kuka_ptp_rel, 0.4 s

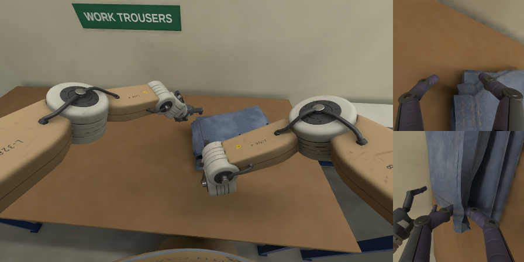R joints 81 -9 -121 92 -65 -64 5, 457 -13 893, 80 13 -59, -58 -9 -81, 3, tips 0 -11 145, 0 9 144. L joints 82 -3 -116 42 -32 -8 -113, 642 61 895, 60 -21 -77, 15 -91 37, 75, tips 0 46 146, 0 -45 147. Torso joints 548. Base. Head 3 49. Camera 98 5 1415, 66 4 -75, 6 -100 0

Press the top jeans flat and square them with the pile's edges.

R: PTP_REL {A1 -2.07, A2 0.87, A3 2.77, A4 -0.71, A5 -0.36, A6 -1.75, A7 -3.08}
R: GRIP(0.0)
L: GRIP(74.8)
